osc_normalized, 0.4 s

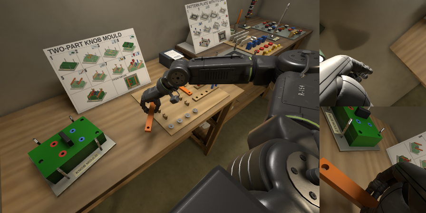R 455 -274 102, 0 -1 -100, 71 70 0, 17, tips 12 23 104, 19 52 106, 5 53 105, -9 35 47, -18 35 43. L 476 342 346, 0 0 -100, -100 0 0, 81, tips 13 10 103, 18 -89 104, 3 -90 105, -11 -90 102, -24 -88 86. Base. Head -38 46. Camera 116 -51 540, 55 -43 -72, -62 -78 0

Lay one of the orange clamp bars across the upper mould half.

[0.132, 0.683, 0.065, 0.005, 0.000, 0.424, 0.95, 0.000, 0.000, 0.000, 0.000, 0.000, 0.000, 0.000, 0.000, 0.000, 0.000, 0.000, 0.000, 0.000, 0.000, 0.000, 0.002, 0.004, -0.002, 0.000, 0.000, 0.000, -1.00, 0.000, 0.000, 0.000, 0.000, 0.000, 0.000, 0.000, 0.000, 0.000, 0.000, 0.000, 0.000, 0.000, 0.000, 0.000, 0.000, 0.000, 0.000, 0.000, 0.000]
